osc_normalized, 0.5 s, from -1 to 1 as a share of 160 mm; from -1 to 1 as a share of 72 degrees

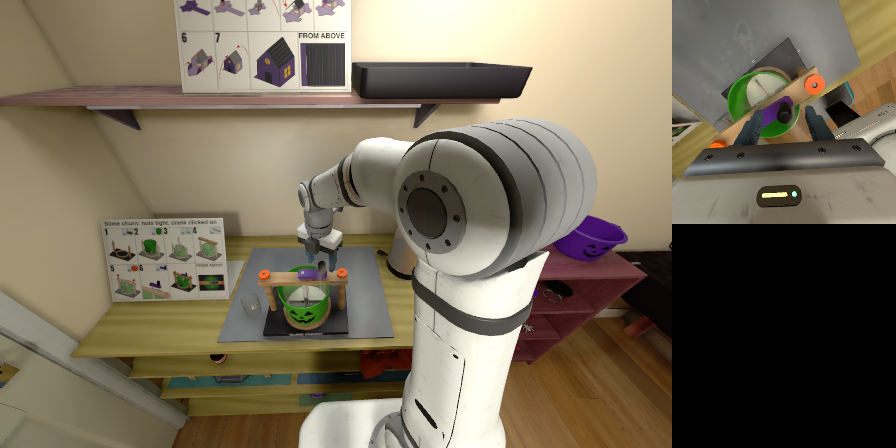R 450 168 249, 0 -1 -100, -52 -85 0, 60. Base. Camera 10 146 728, 79 -3 -61, -4 -100 0

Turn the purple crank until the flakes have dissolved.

[-0.136, -0.048, 0.494, 0.000, 0.000, 0.000, -0.09, 0.000, 0.000, 0.000]
